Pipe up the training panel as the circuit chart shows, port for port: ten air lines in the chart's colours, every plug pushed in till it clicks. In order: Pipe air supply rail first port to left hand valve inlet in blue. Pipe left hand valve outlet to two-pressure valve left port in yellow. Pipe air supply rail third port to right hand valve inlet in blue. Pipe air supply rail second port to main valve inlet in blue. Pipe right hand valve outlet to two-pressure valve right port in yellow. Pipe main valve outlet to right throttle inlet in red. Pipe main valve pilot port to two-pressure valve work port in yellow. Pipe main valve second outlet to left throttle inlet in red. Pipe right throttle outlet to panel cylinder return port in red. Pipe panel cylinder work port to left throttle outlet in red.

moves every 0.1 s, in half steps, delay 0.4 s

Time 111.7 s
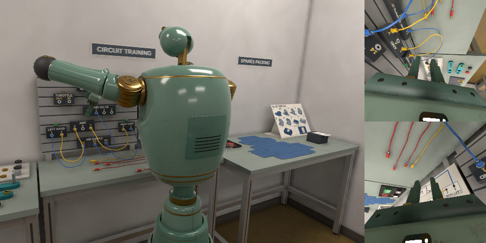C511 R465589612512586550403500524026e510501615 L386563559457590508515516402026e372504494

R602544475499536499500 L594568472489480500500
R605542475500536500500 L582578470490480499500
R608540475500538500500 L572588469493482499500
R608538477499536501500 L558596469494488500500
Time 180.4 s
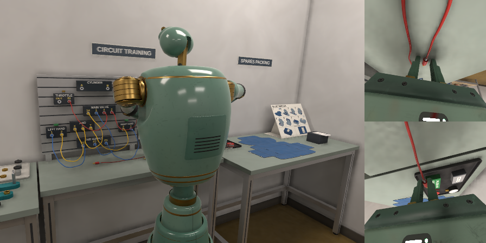C511 R553619652543587525450500587012e586528624 L456630598457587475549500413026e435550565

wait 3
R499492499 L501488499
R497484497500498500500 L503470497
R491470495 L506442497501502501500e480466506
R483458492500494500500 L510420495500506500500
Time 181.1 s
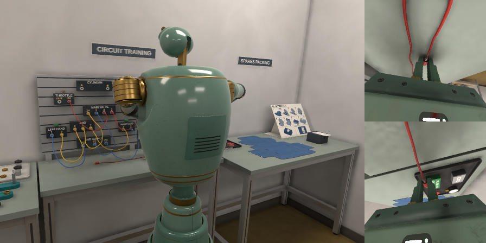C511 R553619652543587525450500587012e586528624 L456630598456587475549500413012e435550565

R466448487500488500500 L517404488500512500500
R450442481499482499500 L525400479501518499500
R430440473500476497500 L534410469503526500500
R415442468501470499500 L537422463503530500500
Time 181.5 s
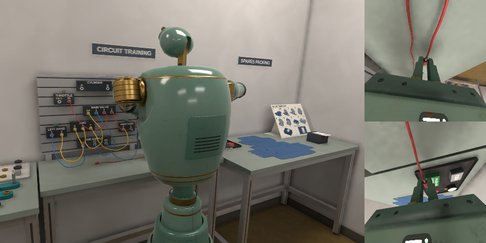C511 R552615651543587526449500586012e587526624 L457622598456587477548501412012e433546566

R407442468500466500500 L530428462503534500500e493446502
R408444470500464500500 L516428463503536500500e486446498
R407442471500464500500 L502422466503536500500e477438492
R407440471500464500500 L488416472503534500500e467432486
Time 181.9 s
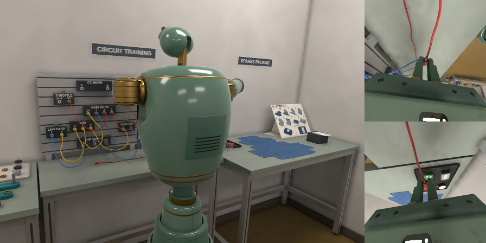C511 R540603647539586532436500577012e583520625 L462603593454588486534502406012e429532568

R407436474499462499500 L475408474504534498500
R408436475499462499500 L465406476504534498500
R408434475500464500500 L457404482504534501500
R408438472500464500500 L451406485504534501500
